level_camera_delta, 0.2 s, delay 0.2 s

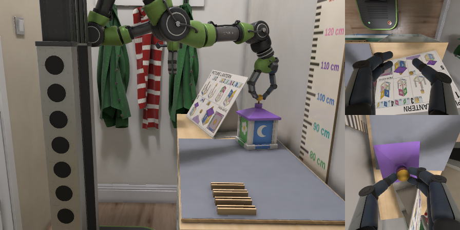R 339 182 1135, -14 99 -3, -97 -15 -17, 19, tips 0 -18 145, 12 19 146, -12 17 146. L 6 116 1421, 1 100 0, 10 0 99, 41, tips 0 30 145, 12 -28 147, -12 -28 146. Base. Camera 395, 0 23 97, 100 -1 0

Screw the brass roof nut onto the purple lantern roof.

R500514500500503501485t500516494i500485494m500488495 L500500500500500500499t500499500i500500500m500500500 B500500500
